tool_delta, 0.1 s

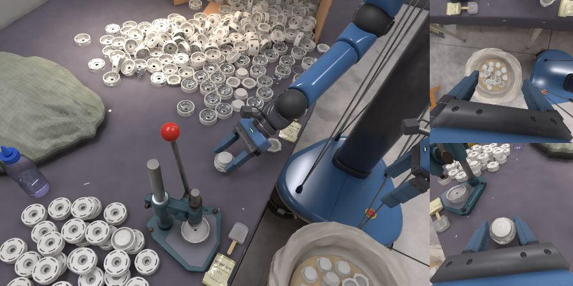R 60 705 456, -71 60 -36, -45 -1 89, 54. L 414 589 323, -37 93 -8, 48 26 84, 94. Camera 755, 4 81 58, 100 -5 0

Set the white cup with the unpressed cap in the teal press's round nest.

R526479498500500500496 L500500500
